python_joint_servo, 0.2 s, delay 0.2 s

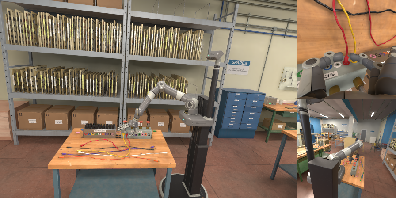R joints 40 66 43 98 98 -33 -111, 711 -82 90, 37 -1 -93, 93 -4 37, 16, tips 0 -21 157, 30 125 157, 0 19 160, -30 124 157. Torso joints 978. Base. Camera 831 1587 925, -18 -95 -24, -98 16 8
arm.servo_j([0.706, 1.144, 0.748, 1.716, 1.711, -0.584, -1.941])
arm.gripper.move(0.016)
arm.move_thumb(0.000, -0.021, 0.157)
arm.move_index(0.030, 0.125, 0.157)
arm.move_middle(0.000, 0.019, 0.160)
arm.move_ring(-0.030, 0.124, 0.157)
torso.move(0.978)
base.move(0.000, 0.000, 0.000)

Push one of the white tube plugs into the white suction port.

arm.servo_j([0.594, 1.016, 0.690, 1.901, 1.666, -0.654, -1.450])
arm.gripper.move(0.017)
arm.move_index(0.030, 0.124, 0.157)
arm.move_middle(0.000, 0.018, 0.160)
arm.move_ring(-0.030, 0.125, 0.157)
